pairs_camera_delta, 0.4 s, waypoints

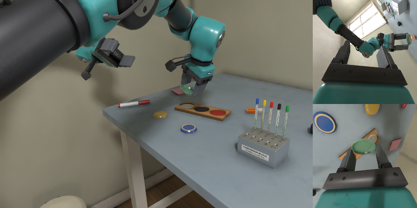R 121 -61 757, -14 72 68, -52 -64 57, 54. L -107 -155 687, 73 19 -65, 54 41 73, 71. Camera 359, -8 -92 -37

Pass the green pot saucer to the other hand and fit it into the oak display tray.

R: position x=+32 y=+26 z=+44 rotation rx=-9.0 ry=+0.9 rz=-24.6 grip=-5 | L: position x=+0 y=+0 z=+0
